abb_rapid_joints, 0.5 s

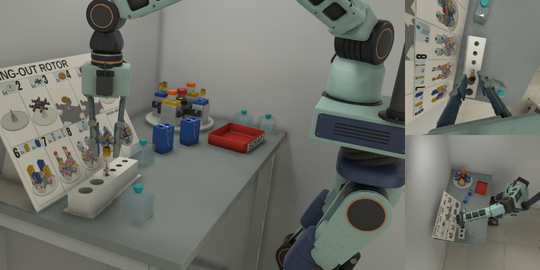R joints -64 61 -44 72 43 64 78, 500 394 114, -1 0 -100, -88 -48 1, 30. Torso joints 398. Base. Camera -4 1139 468, 33 -88 -33, -92 -38 9
MoveAbsJ [-63.6,60.9,-44.0,71.6,42.6,64.1,77.8], vmax, fine, tool0;
g_MoveTo 30.4;
Set_torso [398.2];
Set_base [0.0,0.0,0.0];

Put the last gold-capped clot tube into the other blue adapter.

MoveAbsJ [-63.6,60.9,-43.9,71.8,42.6,63.9,77.7], vmax, fine, tool0;
g_MoveTo 10.0;
